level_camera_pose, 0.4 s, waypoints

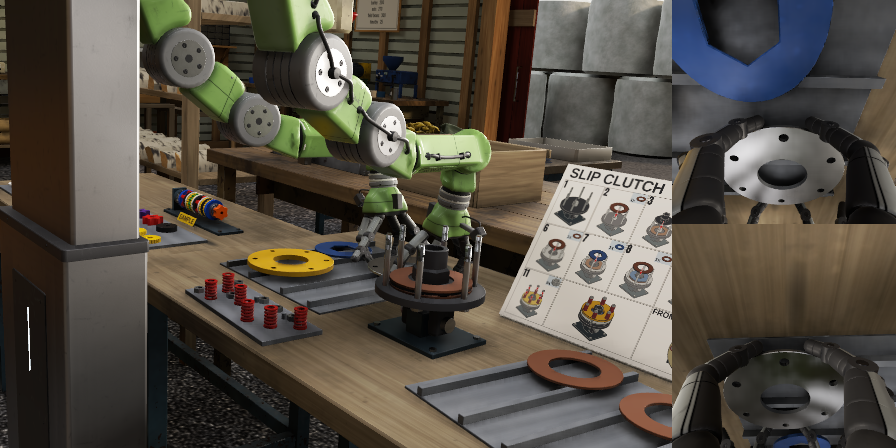R 218 407 1399, -11 98 15, -79 0 -61, 45, tips 19 -31 146, 18 30 147, -18 97 132, -18 -98 132. L 131 407 1512, 12 98 -15, 79 0 61, 45, tips 18 31 147, 18 -30 147, -18 -102 130, -18 102 130. Base. Camera 1250, 1 22 98, 100 -6 0
R555602600489598515421500439045t500500500i500500500m500500500r500500500 L533602628512598485579500561045t500500500i500500500m500500500r500500500 B500500500

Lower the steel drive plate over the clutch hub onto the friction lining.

R553602602489598515421500439045t500501500i500501500m500505497r500495496 L534602626512598485579500561045m500497497r500503497
